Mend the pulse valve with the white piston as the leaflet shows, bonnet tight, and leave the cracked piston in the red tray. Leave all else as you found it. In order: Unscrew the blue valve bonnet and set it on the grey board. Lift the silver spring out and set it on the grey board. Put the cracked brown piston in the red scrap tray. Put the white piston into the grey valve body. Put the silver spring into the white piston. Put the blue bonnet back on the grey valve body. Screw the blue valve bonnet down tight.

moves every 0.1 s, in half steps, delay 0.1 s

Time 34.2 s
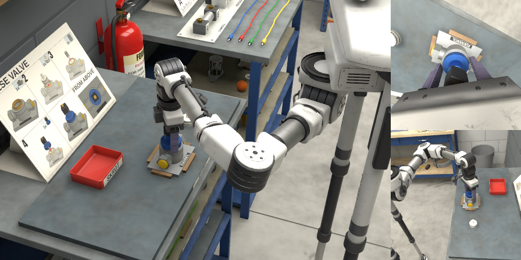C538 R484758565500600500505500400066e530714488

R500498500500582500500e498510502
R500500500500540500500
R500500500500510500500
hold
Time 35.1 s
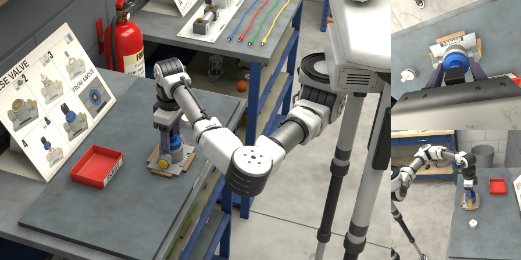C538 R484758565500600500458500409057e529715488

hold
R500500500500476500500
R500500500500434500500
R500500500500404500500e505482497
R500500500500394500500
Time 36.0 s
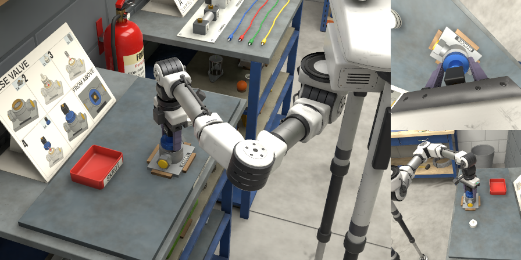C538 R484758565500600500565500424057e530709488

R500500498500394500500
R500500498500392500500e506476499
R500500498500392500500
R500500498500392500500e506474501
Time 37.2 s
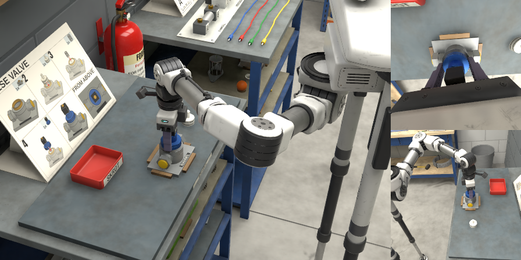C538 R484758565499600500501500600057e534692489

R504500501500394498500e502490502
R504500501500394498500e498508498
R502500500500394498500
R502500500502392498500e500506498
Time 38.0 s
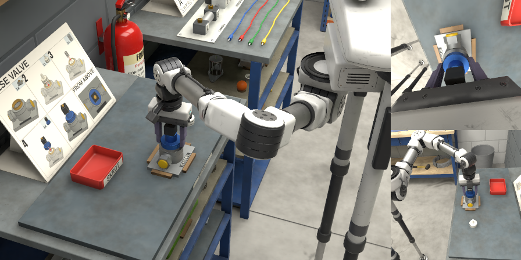C538 R484758565500600500404500528057e534690490

R502500500500500500510
R502500500500500500509
hold
hold
hold
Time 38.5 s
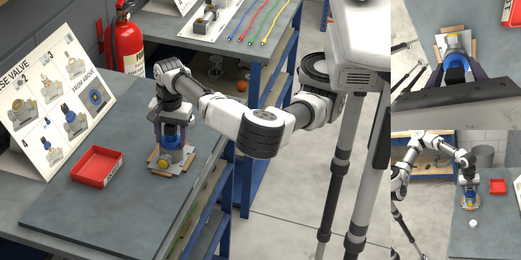C538 R484758565500600500404500528066e534690490

hold
R500500502500508500500
R500500502500546500500
R500500500500586500500
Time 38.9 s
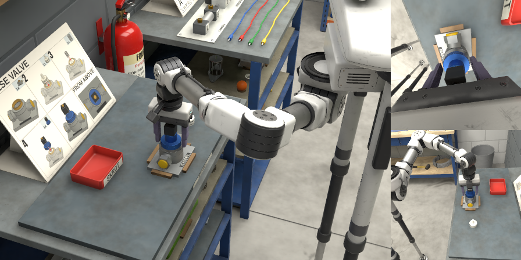C538 R484758565500600500409500542066e534692489

R500500498500604500500
R500500500500606500500e493532495
R500500500500606500500
R500500500500608500500e494524499
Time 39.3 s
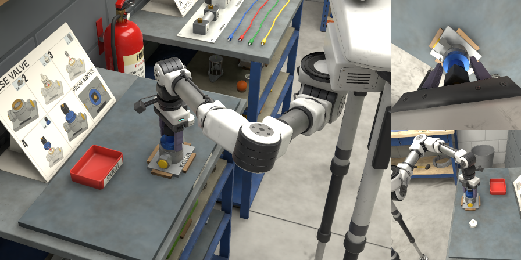C538 R484758565500600500466500594066e533700488

R500500500500608500500
R500500500500606500500e494522501
R500500500500606500500
R500500500500606500500
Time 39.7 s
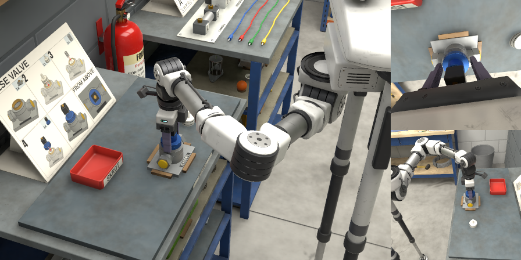C538 R484758565500600500545500589066e531705487

R500500500500606500500e496520499
R500502500500608500500
R500500500500608502500e496520501
R500500500500606500500
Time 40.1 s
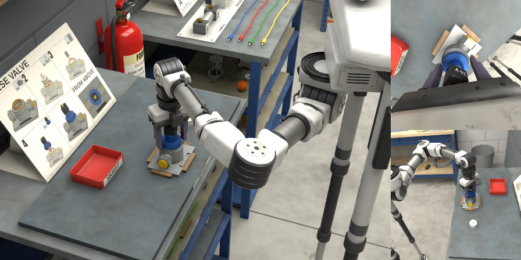C538 R484758565500600500596500529066e530710487

R500500500500606500500e495512503
R500500500500606500500
R500500500500608502500
R500500500500608500500e498506502
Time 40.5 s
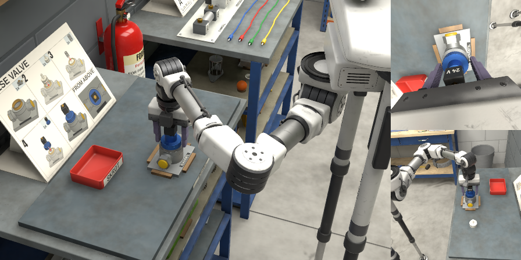C538 R484758565500600500587500451066e530714488

R500500500500606500500e504476499
R500500500500606500500e505482497
R500500500500608500500
R500500500500608500500e498516500
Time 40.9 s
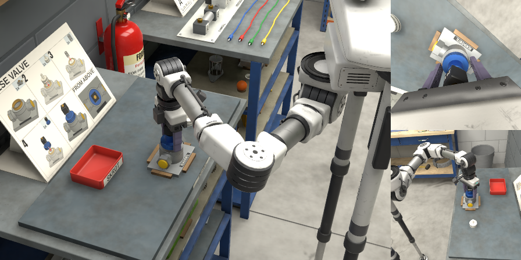C538 R484758565500600500524500403066e530713488

R500500500500606500500
R500500500500598500500e498518500
R500502502502562500500
R500500500500522500500
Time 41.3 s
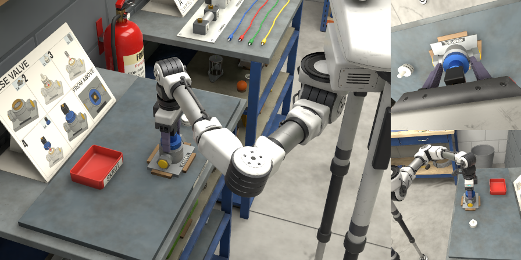C538 R484758565500600500458500409066e529716488

hold
R500500500500500500478
hold
hold
hold
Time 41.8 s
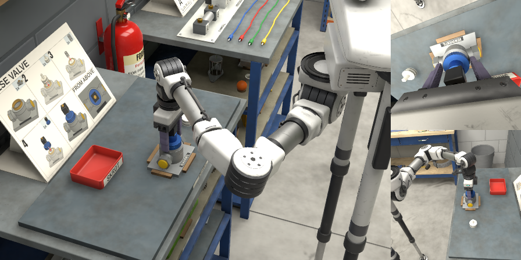C538 R484758565500600500458500409064e529716488

hold
hold
R500500500500492500500e502482500
R500500500500454500500e509450498
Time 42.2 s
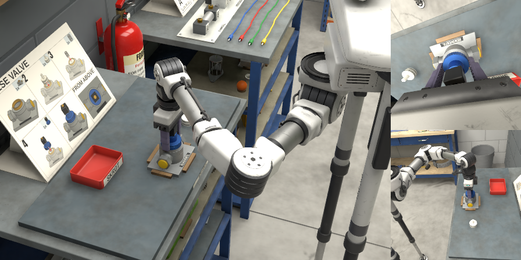C538 R484758565500600500458500409056e529715488

R500500500500414500500e511448496
R500500500500396500500
R500500500500394500500e504478501
R500500500500394500500
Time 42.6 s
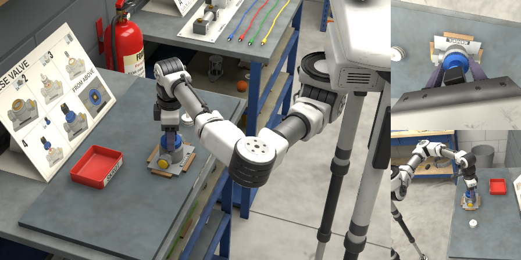C538 R484758565500600500520500402056e531706487

R500500500500394500500e506476499
R500500498500392500500
R500500498500392500500e508472500
R500500498500392500500
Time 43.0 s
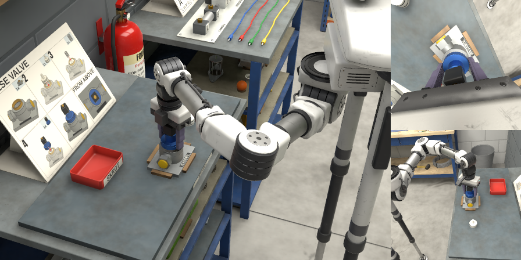C538 R484758565500600500585500447056e532701488

R500500498500394500500
R500500498500394500500
R500498498500392500500
R502498498500392500500e505476503
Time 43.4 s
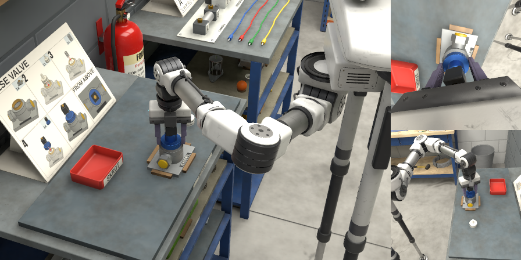C538 R484758565500600500597500524056e533697488

R502498498500394498500
R502498498500394498500e507468507
R502498498500392498500
R502498498500392498500
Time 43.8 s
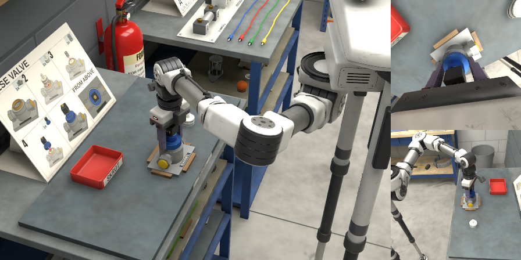C538 R484758565499600500549500587056e534691489

R502498498500394498500e502492502
R502498498500394498500e497514495
R502498498500392498500
R502498500500392500500
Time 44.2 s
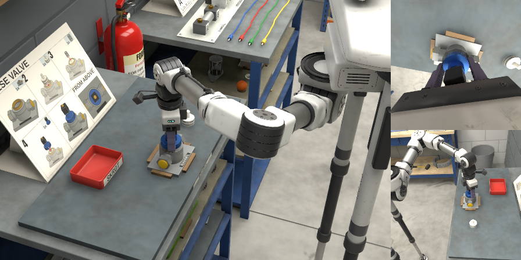C538 R484758565500600500471500596056e534691490

R502498500500394500500e500504498
R502498500500394500500
R502498500500400500500e500502500
R502496500500438500500e498510498
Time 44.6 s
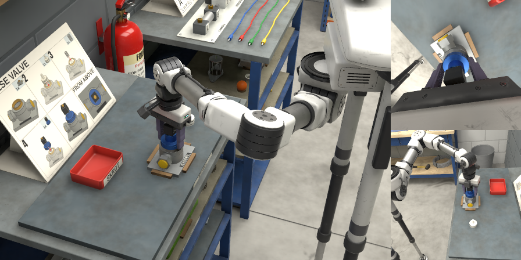C538 R484757565500600500411500545056e534690490

R502492500500478500500e499516494
Re499512496
hold
hold
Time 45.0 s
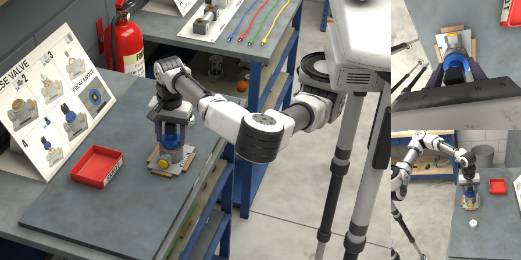C538 R484757565500600500404500528056e534693489

R502486502
R502472502
R500462500
R500456498
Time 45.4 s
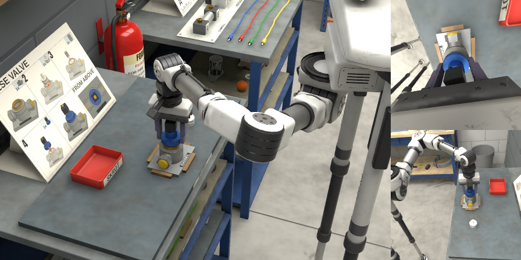C538 R484753565500600500404500528056e534691489

R498458500
R500466500
R500480500
hold
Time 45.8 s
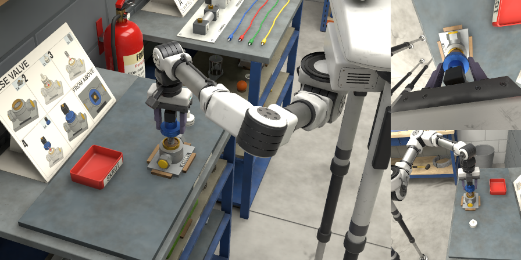C538 R484745565500600500404500528056e535688490

hold
hold
hold
Re502496500
R500500500
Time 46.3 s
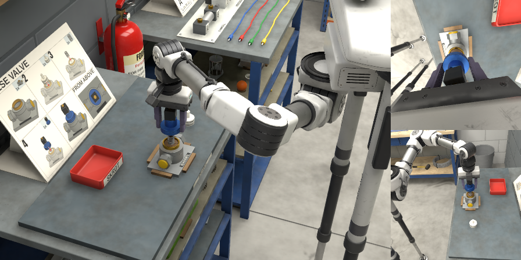C538 R484745565500600500404500528056e535688490

hold
R500500500
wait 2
R495498476
R486498448502502500500
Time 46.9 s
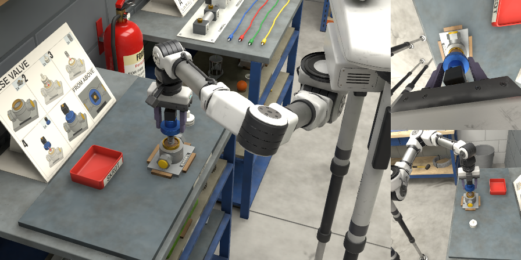C538 R484745565500600500404500528056e536688489

R480500425502506500500e538514471
R477500412500510500500e540514471
R474502407498514500500e538518473
R473510409498516500500e533524476
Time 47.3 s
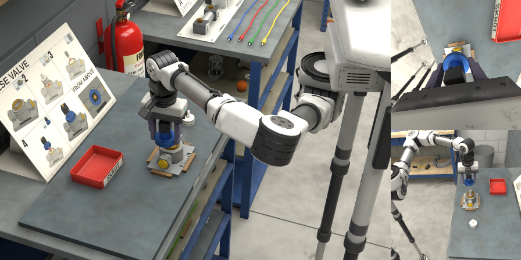C538 R479745547500600500406500534056e545692483

R480538425500516500500e525534478
R486566446500516500500e516542481
R491584472500512500500e505546487
R496586489498508502500e500542492
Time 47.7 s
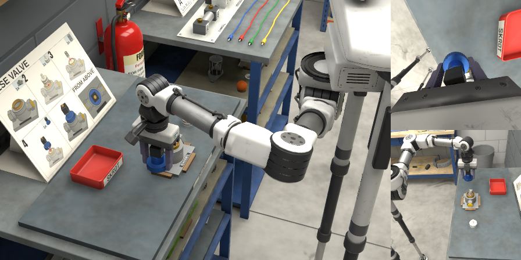C538 R475756533500600501411500545056e548701479

R500570500e497532495
R502550502e496526497
R502534500e498518498
R500524500e500512498
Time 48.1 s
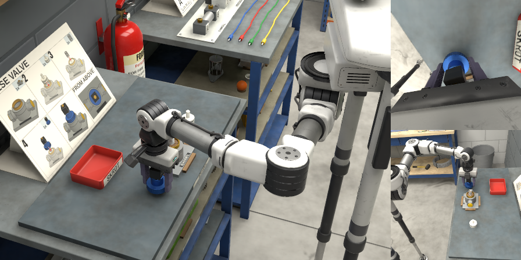C538 R475771532500600500412500547056e548707478

R500512500e500504500
R500506500500500500517e500502500
hold
hold
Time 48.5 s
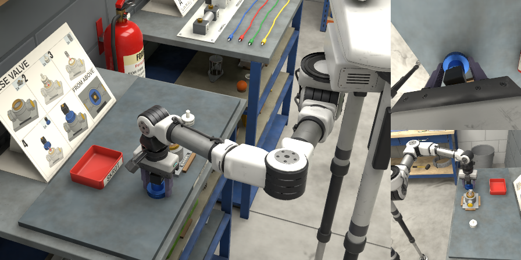C538 R475773532500600500412500547056e548708478

hold
hold
hold
hold
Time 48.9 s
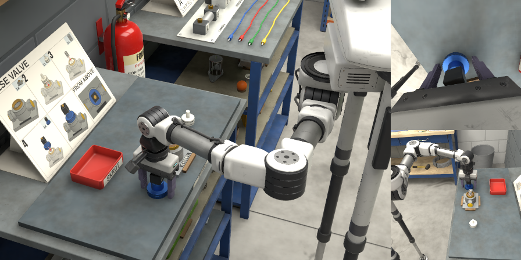C538 R475773532500600500412500547073e548708478

hold
R500472500
R500442500
R500418500e503462505
R500406502500500498464e505450507
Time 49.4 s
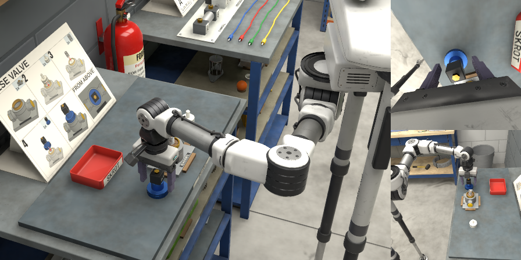C538 R475762532500600500412500547073e548703478

R503404515e500446512
R509414535
R518444563500500500500
R523476588
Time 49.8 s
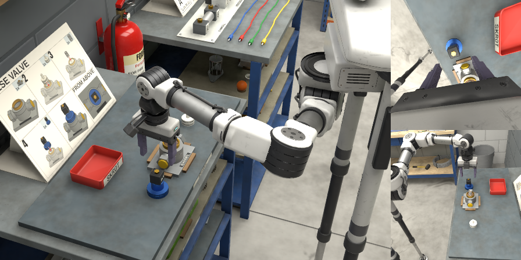C538 R477744540500600500412500547061e546694482

R525494599e460480527
R525502597e460480529
R524522582e460492527
R518540565
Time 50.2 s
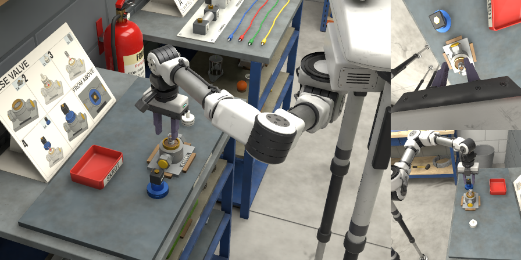C538 R483746560500600499412500547037e537690488

R509544536
R504540511
R500534500
R500526500
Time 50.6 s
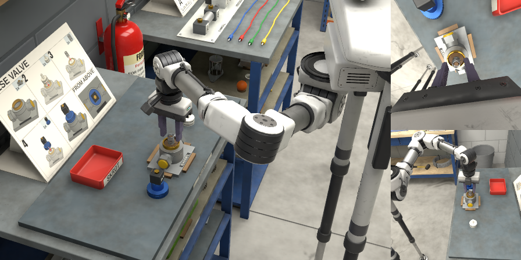C538 R484754565500600500412500547037e534694489

R500514500
R500504500
hold
R500500500500500500478
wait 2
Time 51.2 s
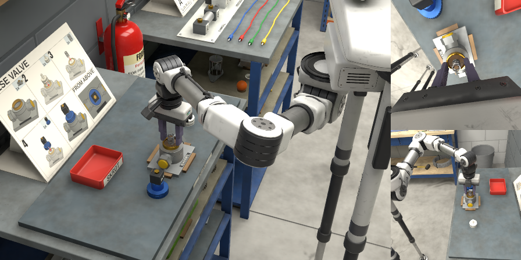C538 R484756565500600500412500547037e533695489

hold
hold
hold
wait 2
R500482500
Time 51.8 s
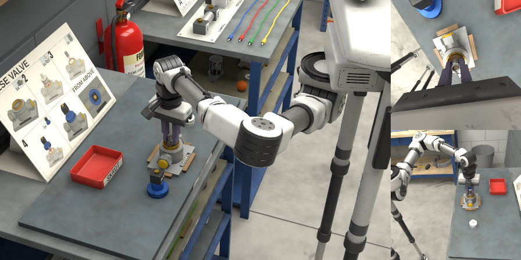C538 R484756565500600500412500547018e533695489

R500464502
R498452508e502472509
R496450522
R489464553
